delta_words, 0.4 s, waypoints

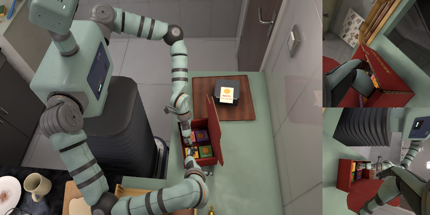R 44 857 304, 57 74 35, -53 0 85, 81, tips 13 -10 103, 18 89 104, 3 90 105. L 4 1049 495, 18 98 2, -10 0 100, 51, tips 13 -8 104, 17 -71 105, 3 -71 105. Base. Camera 1873, -10 84 54, 99 12 0

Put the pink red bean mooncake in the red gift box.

R right 0 close 9t500510501i500490501m500489500 L right 0 close 14t500500500i500500500m499500500 B500500500
